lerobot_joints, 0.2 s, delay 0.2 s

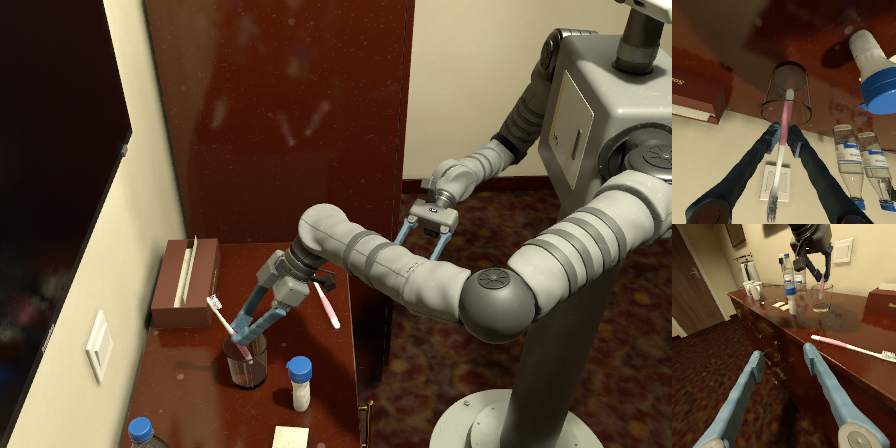R joints 5 30 -46 128 -159 41 -17, 397 66 87, 47 83 -31, 87 -50 0, 62. L joints 84 42 -97 92 -159 81 -124, 714 281 124, 61 20 -76, -30 96 1, 11. Camera 539 1072 998, 0 -78 -62, -100 0 0
{"right_j1.pos": 4.6, "right_j2.pos": 29.9, "right_j3.pos": -45.6, "right_j4.pos": 128.4, "right_j5.pos": -159.4, "right_j6.pos": 41.4, "right_j7.pos": -16.7, "right_grip.pos": 50, "left_j1.pos": 83.6, "left_j2.pos": 42.1, "left_j3.pos": -96.7, "left_j4.pos": 92.0, "left_j5.pos": -158.6, "left_j6.pos": 80.6, "left_j7.pos": -123.5, "left_grip.pos": 9}

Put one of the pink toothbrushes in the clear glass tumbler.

{"right_j1.pos": 4.7, "right_j2.pos": 29.9, "right_j3.pos": -45.6, "right_j4.pos": 128.4, "right_j5.pos": -159.4, "right_j6.pos": 41.3, "right_j7.pos": -16.7, "right_grip.pos": 50, "left_j1.pos": 81.1, "left_j2.pos": 41.5, "left_j3.pos": -97.1, "left_j4.pos": 90.7, "left_j5.pos": -160.1, "left_j6.pos": 78.4, "left_j7.pos": -121.5, "left_grip.pos": 8}
